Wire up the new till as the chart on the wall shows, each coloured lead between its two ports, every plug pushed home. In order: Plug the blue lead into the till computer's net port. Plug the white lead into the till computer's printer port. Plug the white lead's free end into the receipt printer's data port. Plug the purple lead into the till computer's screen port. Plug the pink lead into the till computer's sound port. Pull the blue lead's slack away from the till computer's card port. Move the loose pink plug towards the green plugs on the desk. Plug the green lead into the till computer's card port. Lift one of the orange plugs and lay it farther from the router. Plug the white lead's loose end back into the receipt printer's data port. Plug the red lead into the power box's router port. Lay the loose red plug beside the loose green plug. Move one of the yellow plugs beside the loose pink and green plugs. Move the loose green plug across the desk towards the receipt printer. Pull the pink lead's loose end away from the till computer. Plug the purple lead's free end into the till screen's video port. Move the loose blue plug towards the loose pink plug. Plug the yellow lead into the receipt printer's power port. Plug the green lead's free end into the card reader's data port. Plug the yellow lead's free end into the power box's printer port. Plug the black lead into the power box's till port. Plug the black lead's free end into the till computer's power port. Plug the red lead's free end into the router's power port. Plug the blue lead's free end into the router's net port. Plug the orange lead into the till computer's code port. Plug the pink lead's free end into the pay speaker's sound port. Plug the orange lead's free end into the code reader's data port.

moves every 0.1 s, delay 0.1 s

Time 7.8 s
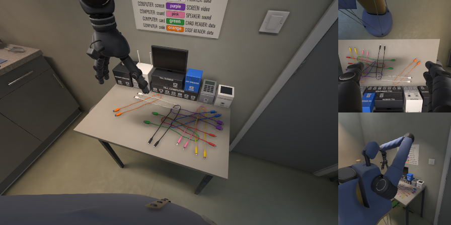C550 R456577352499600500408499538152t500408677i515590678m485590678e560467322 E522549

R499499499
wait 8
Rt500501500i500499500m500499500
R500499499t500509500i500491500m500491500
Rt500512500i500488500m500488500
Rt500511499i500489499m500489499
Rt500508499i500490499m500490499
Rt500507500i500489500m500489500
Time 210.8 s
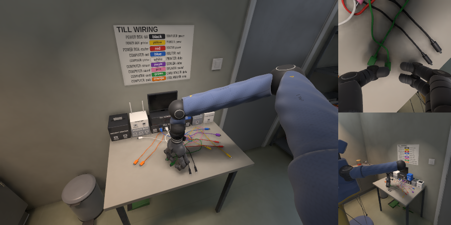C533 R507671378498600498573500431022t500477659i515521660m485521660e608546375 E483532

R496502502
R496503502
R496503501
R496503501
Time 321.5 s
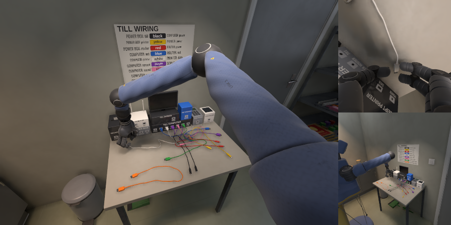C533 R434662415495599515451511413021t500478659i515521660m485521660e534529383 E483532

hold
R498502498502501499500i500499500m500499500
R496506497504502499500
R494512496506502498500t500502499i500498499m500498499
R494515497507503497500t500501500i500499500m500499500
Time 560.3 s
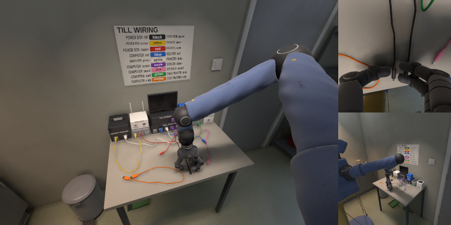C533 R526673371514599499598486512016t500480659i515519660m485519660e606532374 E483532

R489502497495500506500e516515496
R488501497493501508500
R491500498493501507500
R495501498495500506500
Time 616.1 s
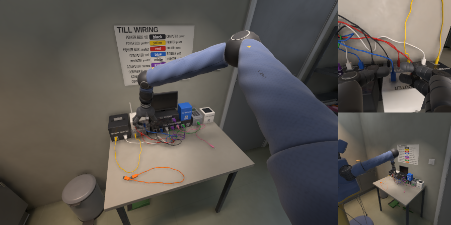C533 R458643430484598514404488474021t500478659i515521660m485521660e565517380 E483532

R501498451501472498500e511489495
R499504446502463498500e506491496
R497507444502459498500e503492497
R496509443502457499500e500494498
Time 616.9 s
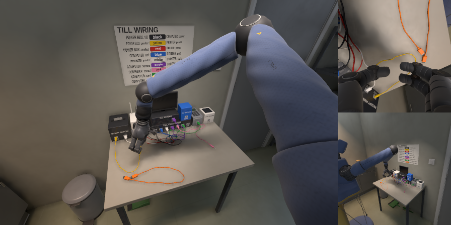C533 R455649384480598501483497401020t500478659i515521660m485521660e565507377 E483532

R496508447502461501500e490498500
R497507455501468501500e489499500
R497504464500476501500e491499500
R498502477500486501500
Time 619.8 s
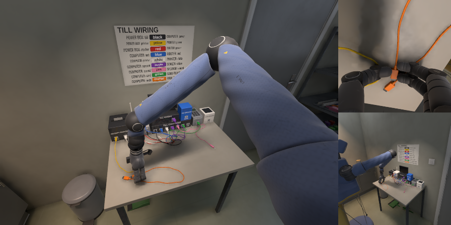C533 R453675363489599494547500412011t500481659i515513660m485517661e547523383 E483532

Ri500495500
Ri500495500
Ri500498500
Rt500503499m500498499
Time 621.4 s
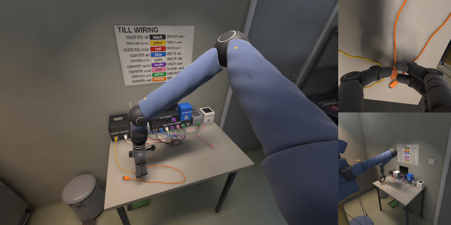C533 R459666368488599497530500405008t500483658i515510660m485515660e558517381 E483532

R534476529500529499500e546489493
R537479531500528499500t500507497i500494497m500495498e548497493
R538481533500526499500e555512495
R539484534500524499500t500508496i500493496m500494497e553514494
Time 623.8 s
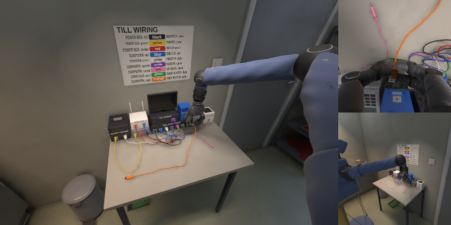C533 R543649445496599512404500472007t500483659i515510661m485515660e621528364 E483532

hold
hold
R499501501
R499504504
R499511509501500502500
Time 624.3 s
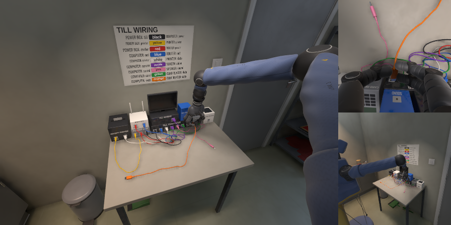C533 R542651446497599512404500472007t500483659i515510661m485515660e620528365 E483532

R498517513501500505500
R498523516500500508500
R498527516500500510500e505523502
R498526513500500509500e504523502
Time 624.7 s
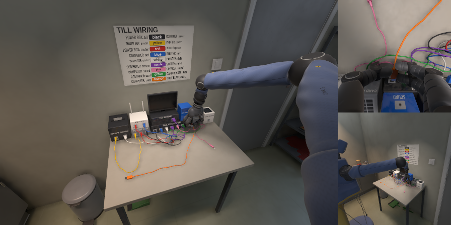C533 R542660452487599511405491471007t500483659i515510661m485515660e621536366 E483532

R498521509500500507500e503521502
R498514504e501515502
R499507501501500502500
R499502499
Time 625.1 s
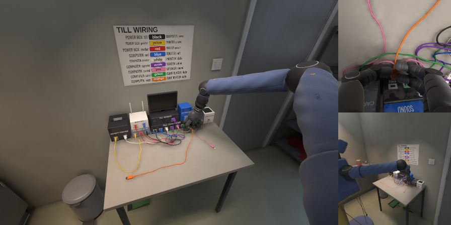C533 R541668455481598511405485471007t500483659i515510661m485515660e621541367 E483532

hold
hold
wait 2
R498499501501500500500
R497498505502501500500
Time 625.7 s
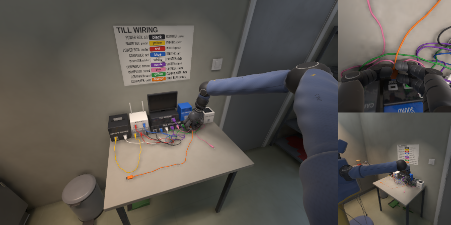C533 R541668455481597512405485471007t500483659i515510661m485515660e622542367 E483532

R496498509503501500500
R496498511504501499500
R496499510
R497498508
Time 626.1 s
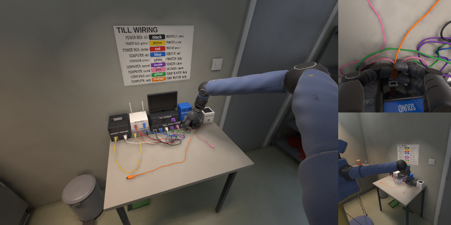C533 R540668460482597516405487472007t500483659i515510661m485515660e619542368 E483532

R498498505
R498498502
hold
hold
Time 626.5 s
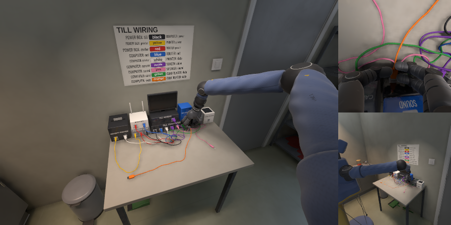C533 R539668462482597516405487472007t500483659i515510661m485515660e618542369 E483532

R498498503
R497498506
R497497508
R497497509
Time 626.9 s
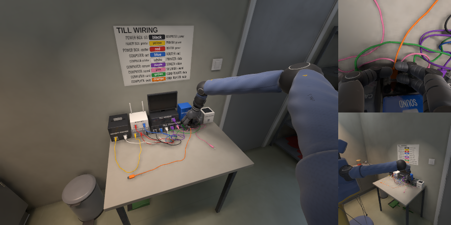C533 R539668463482597516405487472007t500483659i515510661m485515661e617543370 E483532

hold
hold
R498498504
hold
Rt500515491i500486492
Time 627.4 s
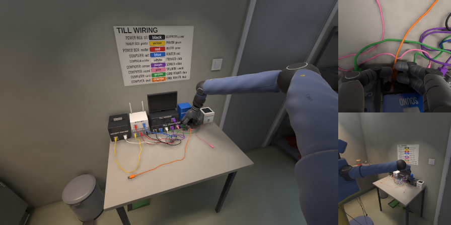C533 R538668464482597516405487472007t500483659i515510661m485515661e616543371 E483532

R499498501t500510493i500492494m500492495
R499498498t500501498i500503497m500500498
Rt500494500i500511498m500505499
R499497498t500493501i500512500m500506500
R500495497t500493501i500510501m500506501
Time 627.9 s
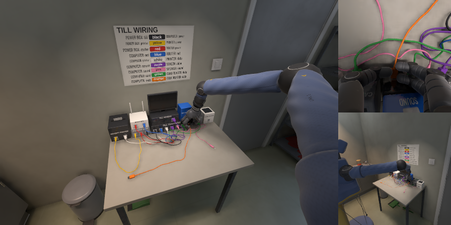C533 R538668464482597516405487472013t500481658i515515659m485517659e617543369 E483532

R501493495t500497500i500504501e501497499
R502489491m500501500
R503485487500499500500t500501500
R506482482500495500500
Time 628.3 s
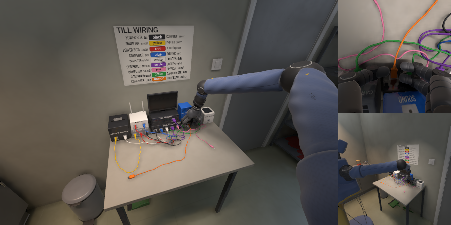C533 R539665461482597516405487472023t500476659i515522660m485522660e620540367 E483532

R508482478500490500500
R510483477500481500500t500503499i500498499m500498499e519499488
R511486479500472499500t500502500i500497500m500498500e516502490
R512489482500464499500t500504498i500496499m500497499e507498495
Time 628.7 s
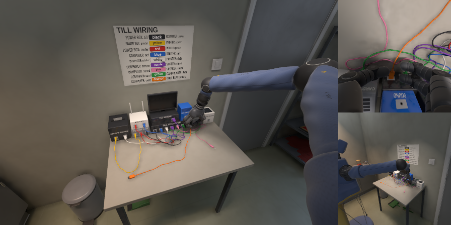C533 R543658453479597513413487453020t500478658i515521660m485521660e628538362 E483532

R512491484501459499500t500501500i500498500m500498500e502491497
R512493486501456499500t500502499i500498499m500498499e495488501
R512494485501456499500t500498501i500500501m500501501e490487504
R511495486501456499500t500502499i500497499m500498499e486486506
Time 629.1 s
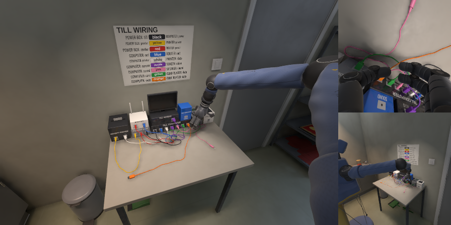C533 R548656446476597501455490411015t500481658i515518659m485518659e628533361 E483532

R511496486501455500500t500499501i500500501m500500501e484486507
R510497487501456500500e481485508
R510497487501457500500t500499501e480484508
R510497487501457500500i500501500e479484508
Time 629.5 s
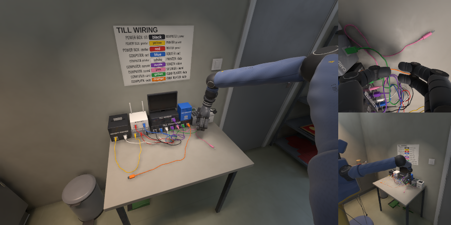C533 R553655440480597489518492402016t500480658i515518660m485519660e623525362 E483532

R509496487501458500500e485494507
R509497486501458501500e493510507
R510498486501458501500e497515506
R510499486501457501500e493507506
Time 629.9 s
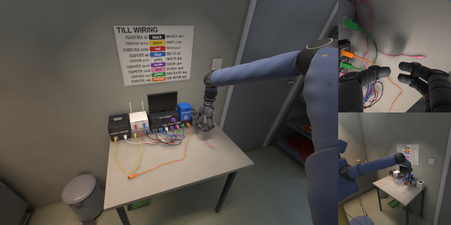C533 R558654435488598481572495430016t500480659i515518660m485519660e621526364 E483532

R509497486501456501500e493503505
R508496485500455501500
R510497485500456501500
R511497483500456501500
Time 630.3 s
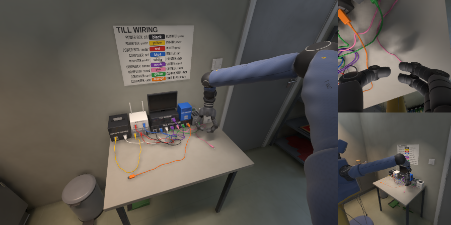C533 R562654429500598479599497487016t500480659i515518660m485519660e619523364 E483532

R513497482499456501500
R513496481499461501500
R513495482499467501500e503487494
R511496485499476501500
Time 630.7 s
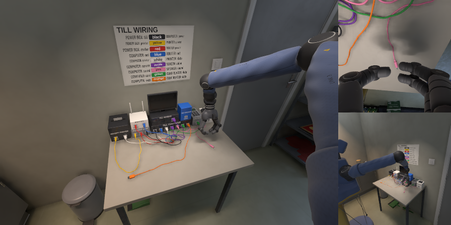C533 R568653422511598481589499546016t500480659i515518660m485519660e620517361 E483532

R507497490500485500500
R503498494500493500500
hold
hold
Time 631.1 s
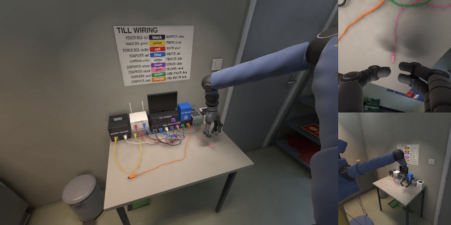C533 R570653419513598484578500562016t500480659i515518660m485519660e621515360 E483532

hold
hold
R499505498501501501500
R499513497e509519501
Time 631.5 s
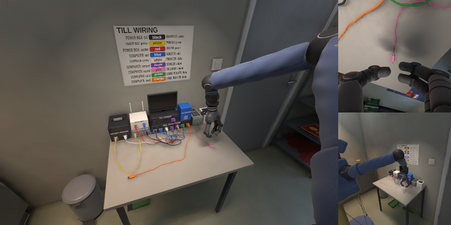C533 R570654419513598484579500562016t500480659i515518660m485519660e622516360 E483532

R499526496503501502500e516533501
R498534497504501504500e521540499
R498534496504501504500e520538498
R498529496504501503500e513530499
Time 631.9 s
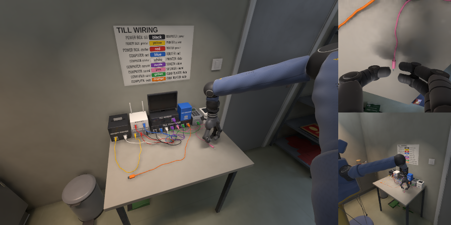C533 R570667418509599488580501561016t500480659i515518660m485519660e629530359 E483532

R498522497
R499516498
R499509499
R499504499e502512501
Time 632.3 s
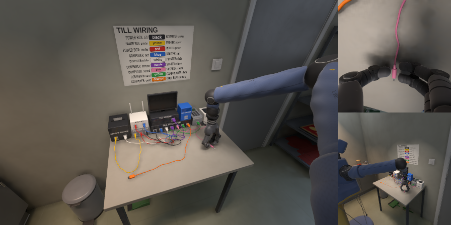C533 R570675417508599490580500560016t500480659i515518660m485519660e630535360 E483532

R499501499
hold
hold
Rt500505500i500495500m500495500
hold
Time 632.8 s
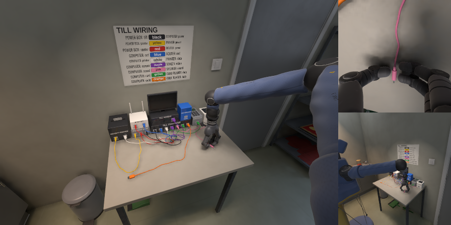C533 R569676417507599490580500560016t500480659i515518660m485519660e631537360 E483532

Rt500505500i500495500m500495500
Rt500504500i500495500m500495500
Rt500503500i500495500m500495500
Rt500501500i500495500m500499500
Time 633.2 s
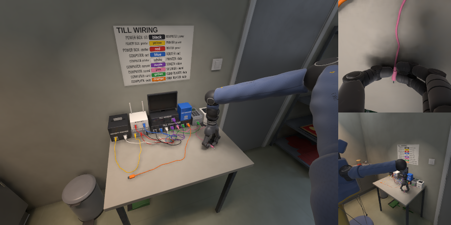C533 R569675417507599490580500560004t500486659i515512660m485513660e631537360 E483532

Rt500498500i500495500
Ri500494499
Rt500502499i500499499m500498499
Rt500505498i500499498m500497498
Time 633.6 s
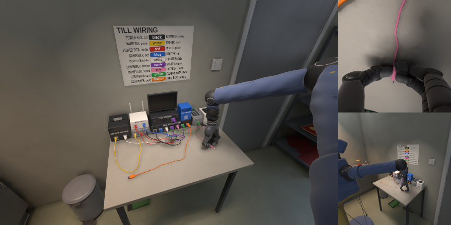C533 R569675418507599490580500560004t500484659i515508661m485512660e631537360 E483532

Rm500496498
hold
Rt500504498
hold
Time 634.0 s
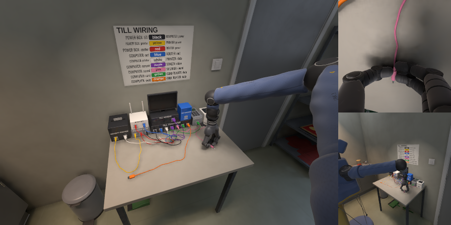C533 R569675418507599490580500560003t500485659i515509660m485512660e631537360 E483532

Ri500497499
R500497499t500505497i500496498m500495498
R500495499500501500500t500506497
R499490499500504500500i500495497m500494497
R498485499501507500500t500507496
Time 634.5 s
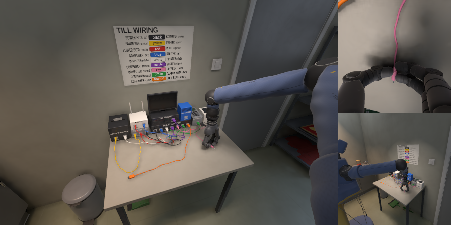C533 R570675418507599490581500559003t500486659i515509660m485512661e631536359 E483532

R496481499501513500500i500494497m500493497
R494479500500521500500t500508495m500493496
R491479502500530499500i500494497m500492496
R488479503500538499500t500509495
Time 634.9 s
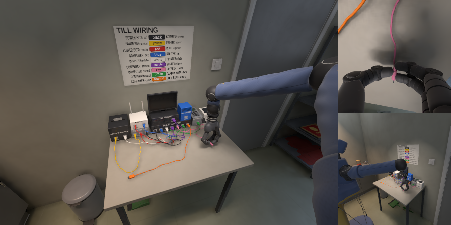C533 R568667418504599489592500538002t500486659i515509660m485512661e633535358 E483532

R486480503500542500500i500493497m500491496e502503499
R486480503499544500500t500510494i500493496m500491495e503501498
R485480504499545500500e502503499
R485482505500545500500t500511493i500492495m500490494e504506498
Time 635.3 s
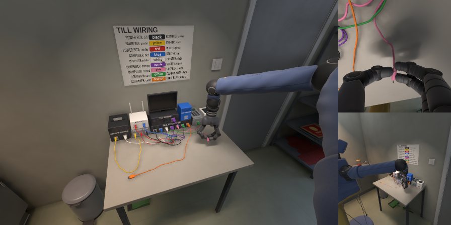C533 R562659420497599488597500477002t500486659i515508660m485512661e635535356 E483532

R485484506500544500500e506507497
R486486506500544500500e504506498
R486488506500545500500t500513492i500491495m500489494
R485489507500545500500
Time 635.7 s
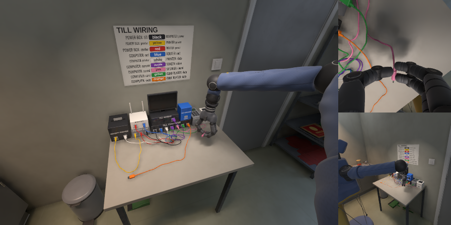C533 R556653423491599492564500423002t500486659i515508660m485512661e637537355 E483532

R485488507500545500500
R485489506500544501500t500514491i500490494m500487493e501505500
R485490508500544501500
R486491510500544501500
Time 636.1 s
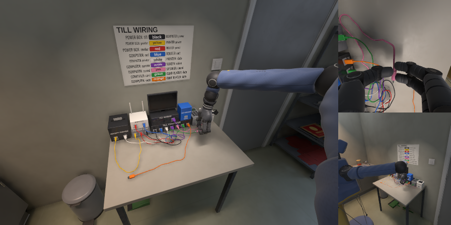C533 R550649427487599499504500400002t500486659i515508660m485512661e638539355 E483532

R485493514500545500500t500515490i500489493
R485497518501544500500e488504510
R484499522501544500500e483502513
R485500524501544500500e480504515
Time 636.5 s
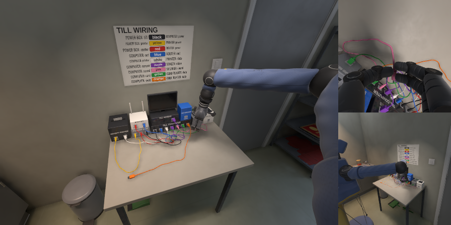C533 R544648434489599508442500419002t500486659i515508660m485512661e633541359 E483532

R486501526501541500500e475506518
R486502527501535500500e474506518
R488502525501525500500e474500516
R490501521501515500500e476493513
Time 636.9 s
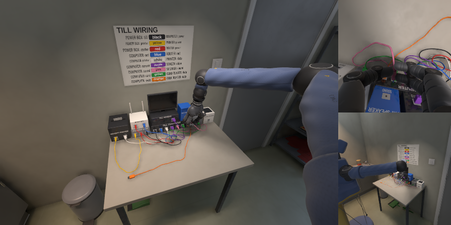C533 R539649446494599513408499461002t500486659i515508660m485512661e622541366 E483532

R493499516501508500500e482492509
R495498511e488496506
R498499505t500514491i500490494
R499499501t500511493i500492496m500490495
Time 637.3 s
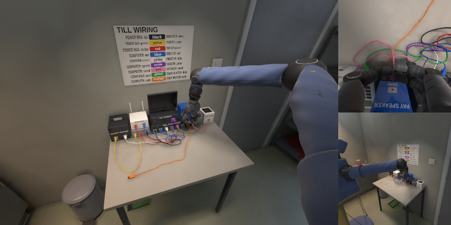C533 R536649453495599514404499471002t500486659i515508660m485512661e617538369 E483532

hold
hold
hold
hold
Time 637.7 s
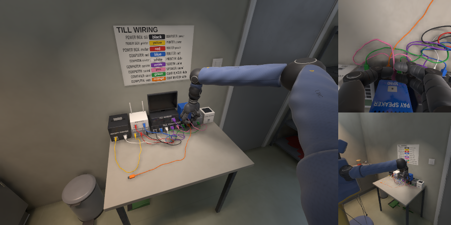C533 R536649453495599514404500471002t500486659i515508660m485512661e617539369 E483532

hold
R499498501
R498498505
R497498508
R496498509501500499500
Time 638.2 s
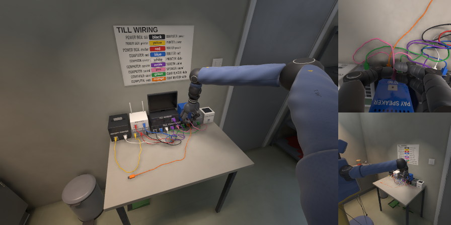C533 R536649455495599514404500471002t500486659i515508660m485512661e615539370 E483532

R496498509
R497498507
R498498505
R499497503
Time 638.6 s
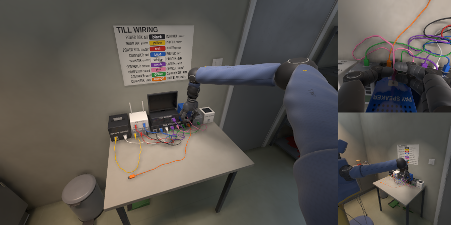C533 R535649459496599515404500471002t500486659i515508660m485512661e613539371 E483532

R499498501t500513492i500491494m500488494
Rt500514491i500490494m500487493
Rt500516490i500489493m500486492
hold
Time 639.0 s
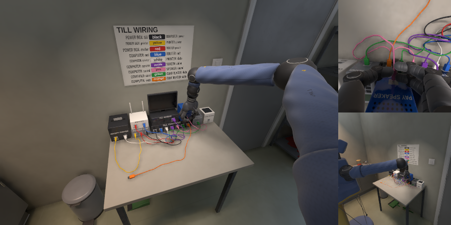C533 R535649459496599515404501471002t500486659i515508660m485512661e612539371 E483532

hold
R498498503
R497498507
R496498509
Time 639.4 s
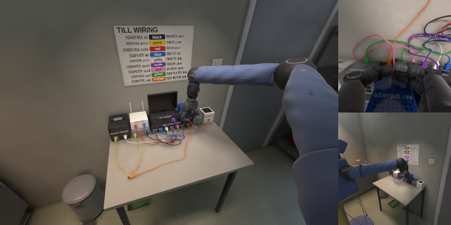C533 R534649460496599515404501471002t500486659i515508660m485512661e611539372 E483532

R496498509
R496498507
R497498504
hold
